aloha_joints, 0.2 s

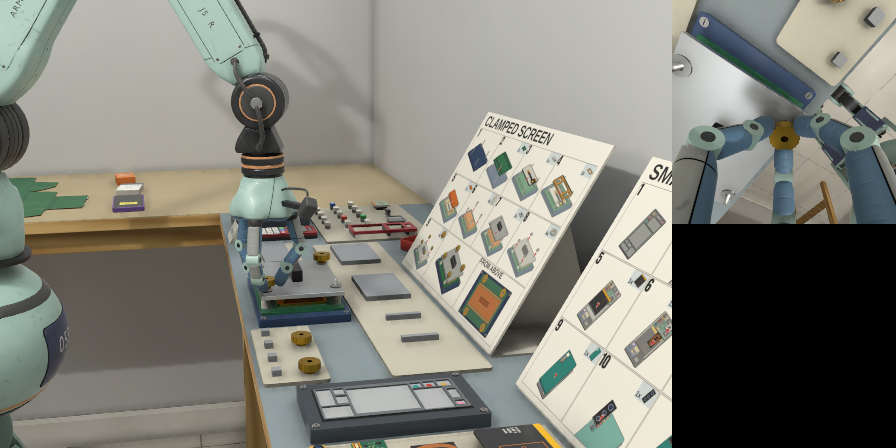R joints 11 17 126 3 30 162, 362 -72 61, 0 0 -100, -100 -9 0, 21, tips 0 -18 146, 16 9 146, -16 9 146. Torso joints 274. Base. Camera 250 -1191 410, 18 95 -24, 98 -19 -1
[0.187, 0.290, 2.195, 0.046, 0.517, 2.830, 0.15, 0.000, -0.018, 0.146, 0.016, 0.009, 0.146, -0.016, 0.009, 0.146, 0.274, 0.000, 0.000, 0.000]

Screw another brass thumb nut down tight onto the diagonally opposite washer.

[0.185, 0.292, 2.192, 0.043, 0.527, 2.496, 0.17, 0.000, -0.021, 0.146, 0.019, 0.010, 0.146, -0.019, 0.011, 0.146, 0.274, 0.000, 0.000, 0.000]
